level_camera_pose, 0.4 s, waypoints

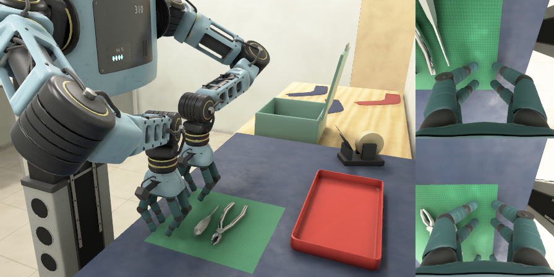R -90 464 705, -1 100 0, -91 -1 41, 21, tips 19 -19 131, 19 19 131, -19 19 131, -19 -19 131. L -24 464 852, 0 100 1, -91 0 41, 21, tips 19 19 131, 19 -18 131, -19 -19 131, -19 18 131. Base. Camera 485, 0 35 94, 100 -1 0
R477616426499600500409499541021t500500500i500500500m500500500r500500500 L494616463500600501409500541021t500500500i500500500m500500500r500500500 B500500500

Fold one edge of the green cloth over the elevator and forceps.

R477618426499600500409500541014t500505500i500494500m500494500r500505500 L494618463500600501409500541015t500495500i500505500m500504500r500495500
